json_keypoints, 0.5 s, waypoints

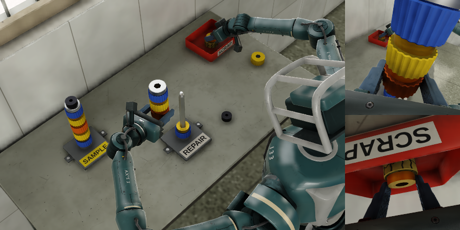R 681 -452 50, 71 -7 -70, 9 100 0, 43. L 470 108 283, 10 -96 -27, -99 -11 1, 55. Base. Camera -141 746 1375, 41 -46 -79, -78 -62 -4
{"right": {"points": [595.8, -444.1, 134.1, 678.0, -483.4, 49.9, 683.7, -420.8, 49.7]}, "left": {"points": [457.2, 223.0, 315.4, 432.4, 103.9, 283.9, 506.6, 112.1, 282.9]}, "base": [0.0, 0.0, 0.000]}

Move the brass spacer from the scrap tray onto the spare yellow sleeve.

{"right": {"points": [564.1, -461.0, 179.7, 650.1, -485.8, 95.5, 648.7, -432.7, 95.2]}, "left": {"points": [456.5, 223.3, 317.1, 436.6, 104.7, 285.8, 501.2, 111.8, 285.0]}, "base": [-0.1, -0.2, 0.000]}
